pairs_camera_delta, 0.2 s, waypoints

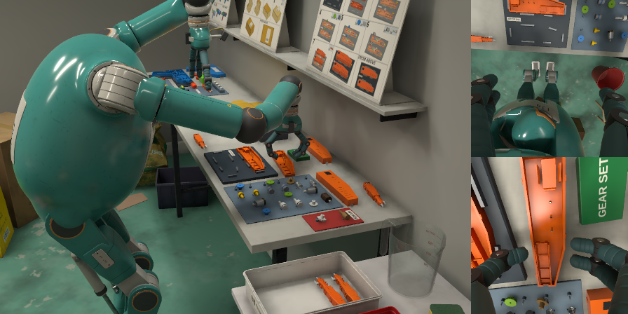R 164 1 1597, -1 92 38, 98 -6 17, 49, tips 0 -34 134, 12 32 132, -12 32 132. L -97 -224 1415, 2 92 39, 30 37 -88, 126, tips 0 75 145, 12 -74 147, -12 -74 147. Base. Camera 661, -2 -92 -39

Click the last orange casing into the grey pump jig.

R: position x=+1 y=+3 z=+1 rotation rx=-0.4 ry=+3.7 rz=+2.7 grip=+1 thumb thumb_x=+0 thumb_y=+0 thumb_z=-2 index index_x=+0 index_y=+1 index_z=+0 middle middle_x=+0 middle_y=+1 middle_z=+0 | L: position x=+0 y=+0 z=+0
